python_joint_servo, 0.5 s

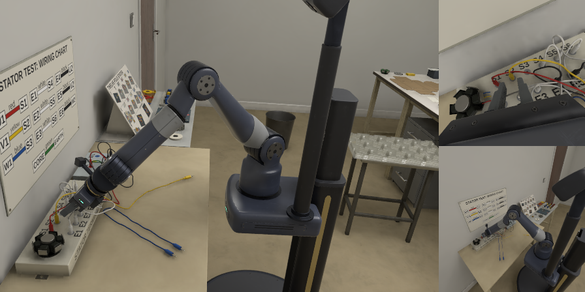R joints -30 52 77 -65 30 92, 661 229 96, 70 -12 -71, -16 -99 1, 26. Torso joints 508. Base. Camera 274 1225 794, -4 -91 -42, -100 2 7
arm.servo_j([-0.519, 0.911, 1.339, -1.138, 0.516, 1.598])
arm.gripper.move(0.026)
torso.move(0.508)
base.move(0.000, 0.000, 0.000)

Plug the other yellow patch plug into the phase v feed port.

arm.servo_j([-0.488, 0.667, 1.477, -0.726, 0.661, 1.054])
